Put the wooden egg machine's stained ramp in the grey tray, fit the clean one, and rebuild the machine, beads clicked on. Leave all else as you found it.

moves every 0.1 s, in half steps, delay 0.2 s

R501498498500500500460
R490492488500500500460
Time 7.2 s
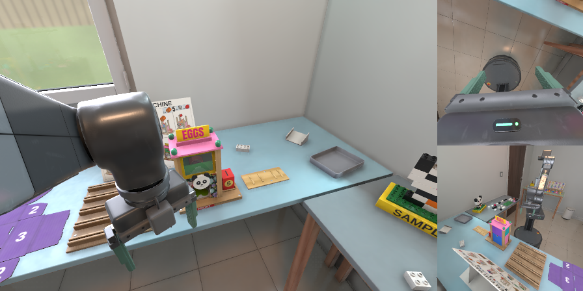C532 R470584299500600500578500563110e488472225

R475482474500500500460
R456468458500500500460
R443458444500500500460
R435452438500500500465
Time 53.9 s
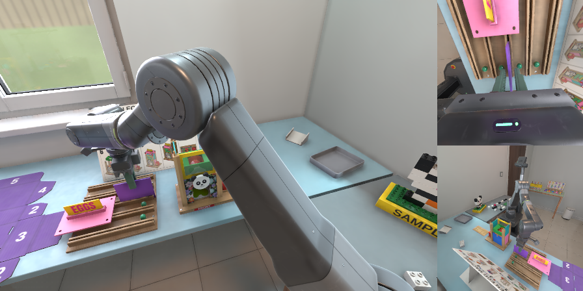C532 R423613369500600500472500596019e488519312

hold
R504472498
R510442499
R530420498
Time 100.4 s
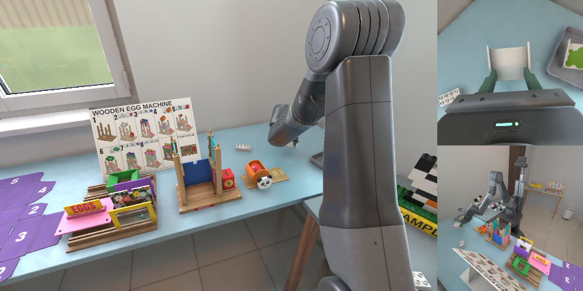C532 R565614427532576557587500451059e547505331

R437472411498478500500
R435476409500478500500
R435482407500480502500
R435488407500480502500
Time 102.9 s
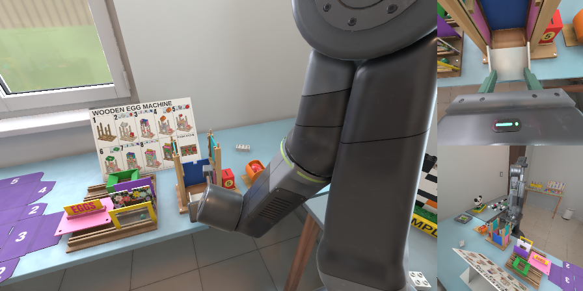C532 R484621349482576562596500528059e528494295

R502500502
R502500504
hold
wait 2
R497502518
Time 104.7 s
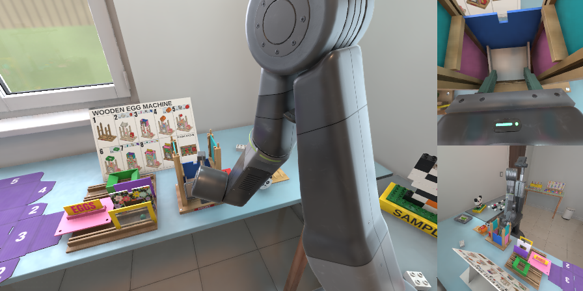C532 R478626372481574565596500528059e521500312

R502500494
R502498496498500500500
R500500498494500500500
R500502500494500498500
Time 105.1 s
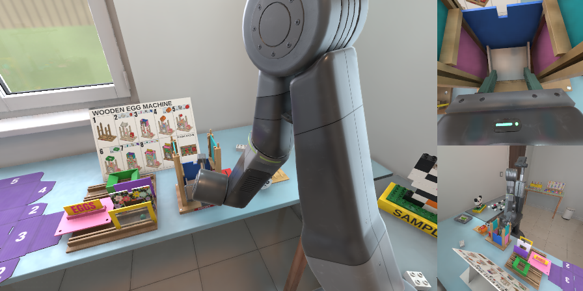C532 R478627372481575564596500528059e521501312

R500502500496500498500
hold
R502500498498500500500
hold
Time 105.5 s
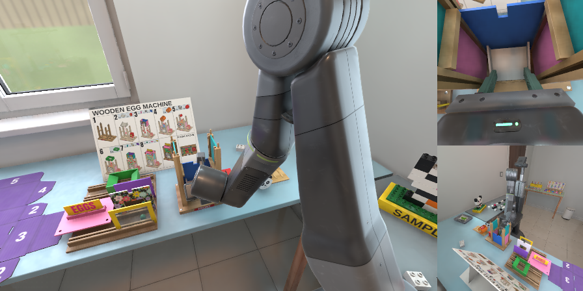C532 R478627372482576562596500528059e521500312

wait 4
R502502498
hold
hold
R502502498500500500490
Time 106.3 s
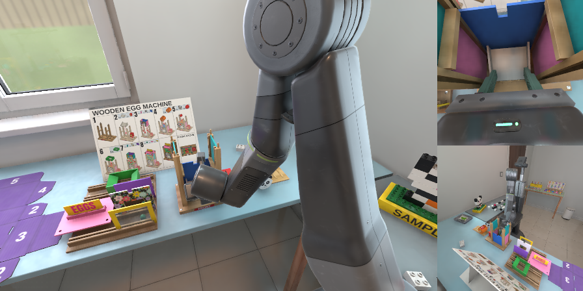C532 R478627372482577562596500528059e521500312

R502502498500500500490
R502502498500500500490
hold
R500498500500500500496
hold
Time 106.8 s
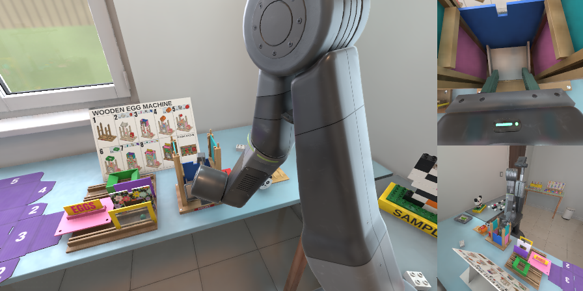C532 R478627371482577562596500528049e521501312

hold
hold
hold
R507482483
R513464465
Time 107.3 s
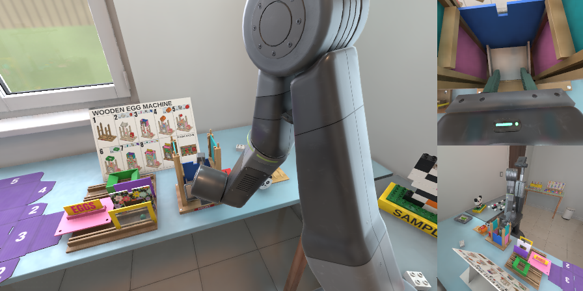C532 R478627371482577562596500528045e521501312

R516456447
R517460443
R512470455
R504480472498496500500
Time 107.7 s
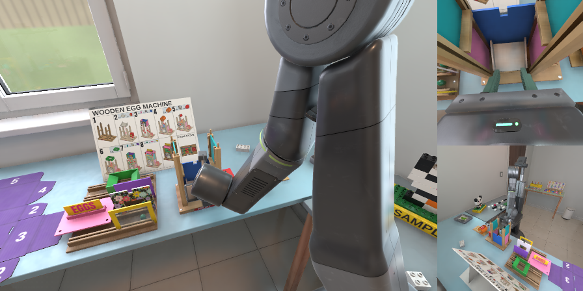C532 R481618360482577562596500528045e527495300

R490484477494488498500
R476486472490480497478
R466486467488472495500
R465486465489470493500
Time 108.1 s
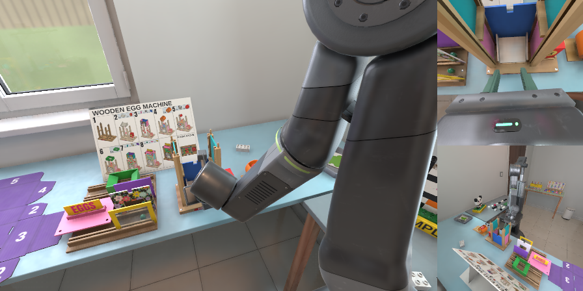C532 R479615356478579557593500536045e531493293

R464486467489470493500
R468488467489472493500
R468490467491472493500
R468488469491470491500
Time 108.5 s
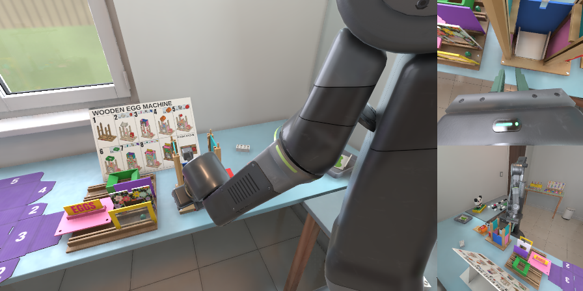C532 R471612349471585544583500555023e531491287

R466488471489468491500
R462488473489466489500
R462488479489466487500
R461486487489464487500
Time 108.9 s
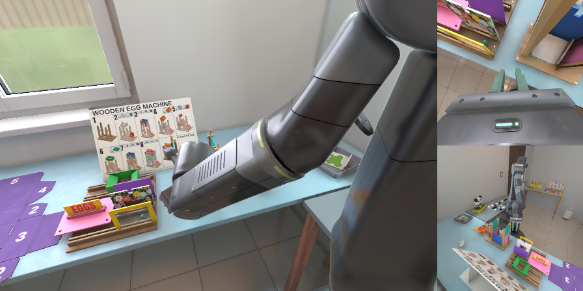C532 R463610342468589531568500573023e532491284

R461486491489464487500
R460484499491464487500
R459484507493464485500
R461484515495464486500
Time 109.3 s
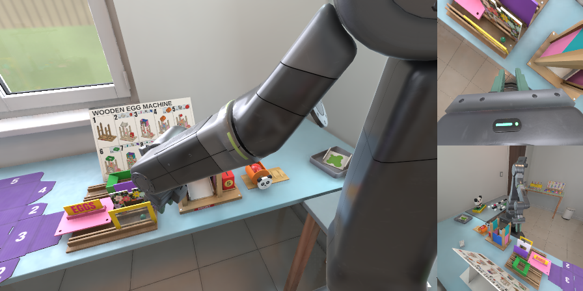C532 R453606340471595514543500590023e527492287

R460486521495466486500
R460486523495466486500
R460486523497466486500
R460488525497466486500
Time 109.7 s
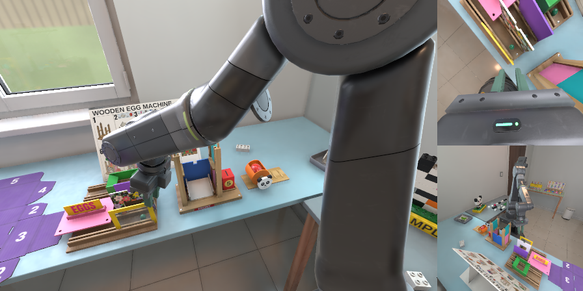C532 R445604344479598505522500598023e518496292

R460490527499464484500
R460492527501464484500
R460492525501466486500
R464494523501470486500
